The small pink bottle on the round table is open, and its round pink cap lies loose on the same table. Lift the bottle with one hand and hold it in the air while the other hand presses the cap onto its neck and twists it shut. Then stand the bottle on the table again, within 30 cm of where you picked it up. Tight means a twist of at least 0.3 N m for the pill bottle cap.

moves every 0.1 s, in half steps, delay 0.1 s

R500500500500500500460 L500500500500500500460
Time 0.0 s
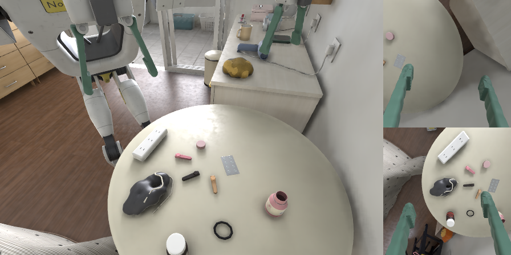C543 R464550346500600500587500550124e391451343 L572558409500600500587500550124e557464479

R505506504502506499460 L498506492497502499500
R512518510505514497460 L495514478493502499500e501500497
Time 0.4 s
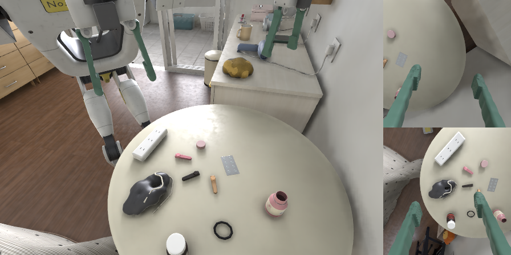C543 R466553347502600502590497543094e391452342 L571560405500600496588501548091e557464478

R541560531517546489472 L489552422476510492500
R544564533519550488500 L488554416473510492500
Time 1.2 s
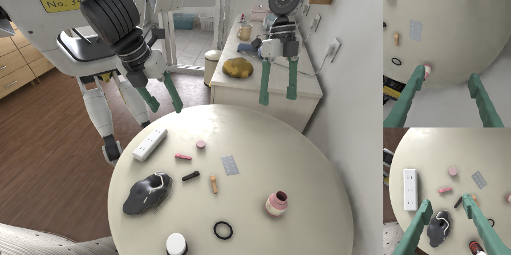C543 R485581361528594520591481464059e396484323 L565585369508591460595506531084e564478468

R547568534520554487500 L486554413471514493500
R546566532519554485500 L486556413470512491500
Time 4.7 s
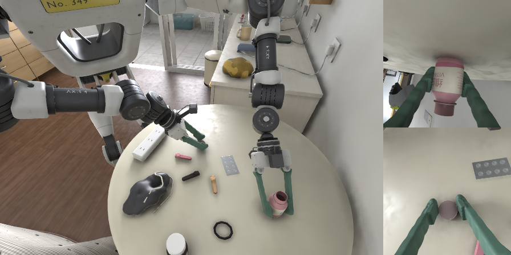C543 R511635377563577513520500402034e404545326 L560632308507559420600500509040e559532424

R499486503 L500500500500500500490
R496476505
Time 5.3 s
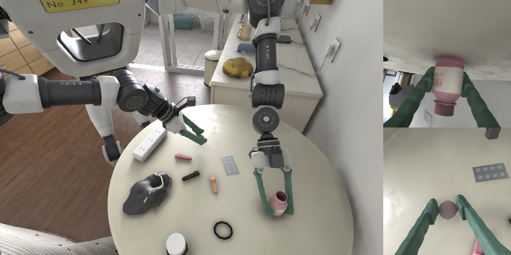C543 R509627378563577512520500402034e404541324 L560632308507559420600500509040e559532424

R489436510
R488436511
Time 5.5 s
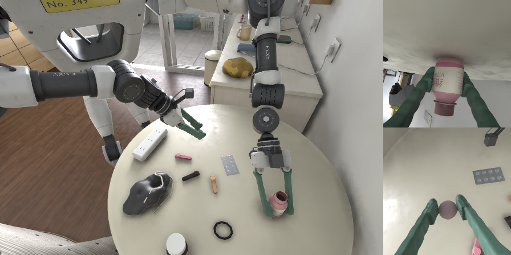C543 R508620379563577512519500402034e404537323 L560632308507559420600500509040e559532424

R486436512e503452492
R488436511e503450494 L500490500500502500500
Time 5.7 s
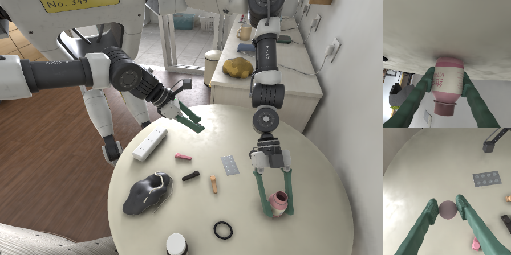C543 R507615380563577512519500402034e403533322 L560632308507559420600500509040e559532424

R489436513e502452495 L500472500
R488436511e500454496 L496444502500504500500
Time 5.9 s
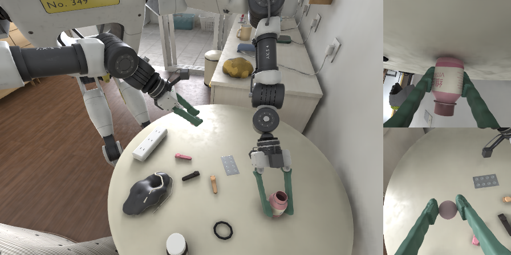C543 R505606381563577512520500402034e404527321 L560631308507559420600500508040e559531425

R489434508e501452497 L491418505500508500500
R485436506e499450498 L470412511500512500500
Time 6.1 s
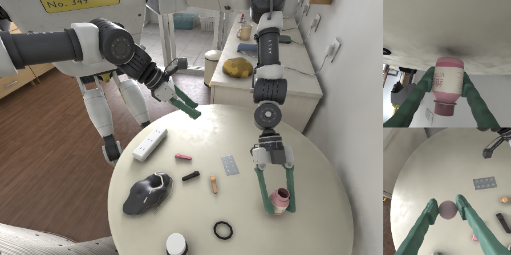C543 R504599383563576513520500402034e404522320 L560625308506559419600500507040e560527426

R483436502 L443420521500514500500
R477440491 L421440530500514500500
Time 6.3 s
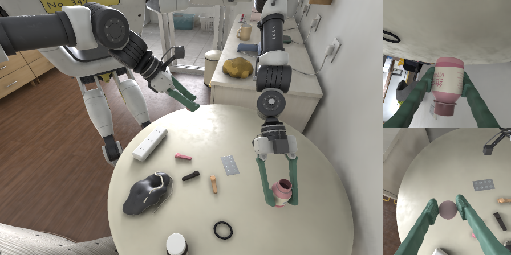C543 R502591383563577512520500402034e403517320 L557616309502559419600500503040e563520429

R474446480 L406464536501514502500
R470454468 L400486537501514502500
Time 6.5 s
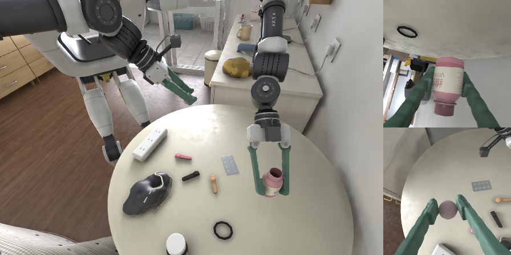C543 R501586383563577512519500402034e401512319 L551610311499559419600499499040e564514433

R467464459 L398496538500514500500
R467476450 L396498539500512500500
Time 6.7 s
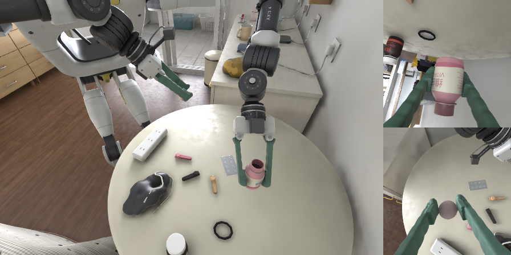C543 R496579379563577512519500402034e397508317 L537607317494559419600500493040e565512434

R467486445 L394498540500512500500
R468494442e436494473 L393500538500514500500
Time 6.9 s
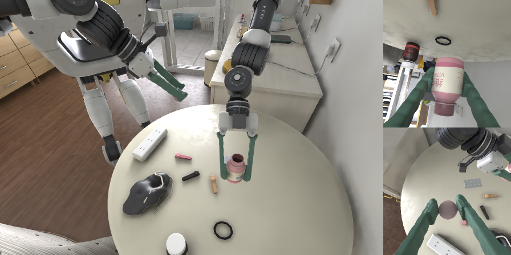C543 R494577376563577512520500402034e391507313 L529606320491559420599500489040e565512434

R468498442 L396500539501514502500
R468500442 L397500540501512502500
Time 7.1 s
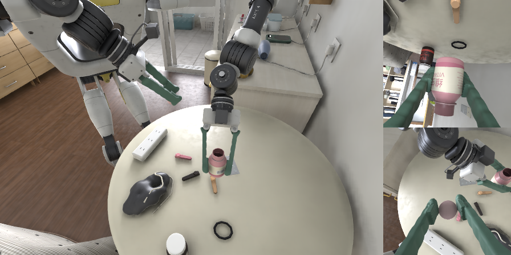C543 R489576368563577513520500402034e384506311 L514606325487559420599499483040e564512433

R468504442 L395500541500512500500
R469506444 L396498539500514500500e496534488
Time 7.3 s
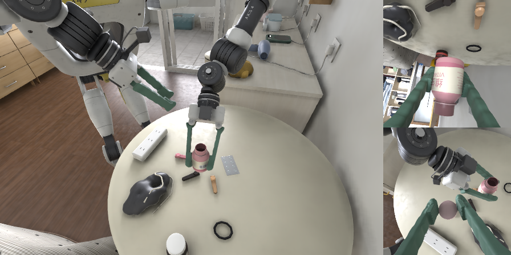C543 R485576361563577513520500402034e377507308 L503606330483559421598500479040e563512431

R469510449 L398498538500514500500
R471514458 L409500537498512501500
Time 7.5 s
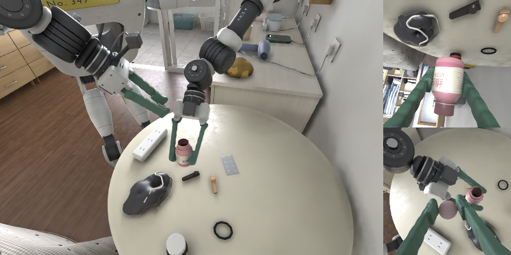C543 R483576356563577513520500402034e370508306 L494606333480559422597500475040e562515429

R473518467 L418498529499510503500
R478524480 L438498524501508502500e487518480
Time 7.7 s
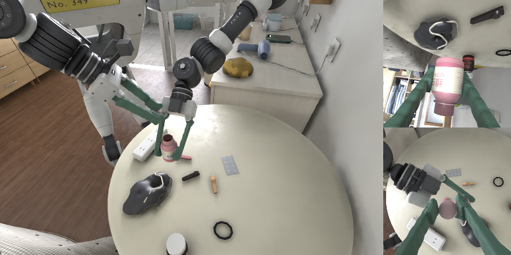C543 R479577351563577513520500402034e365510305 L483606338476559423596499470040e561518426

R486526494 L457500518500506500500e494524492
R493522504 L476500510500504500500e497522499
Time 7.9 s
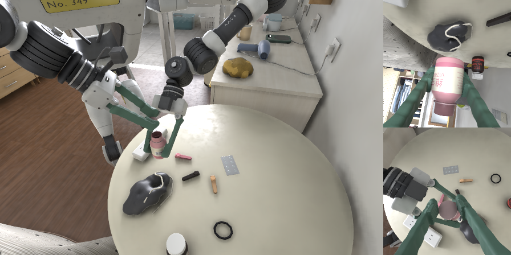C543 R476580348563577513520500402034e361512305 L473606341473559424594500467040e559520423

R496518505
R496516502
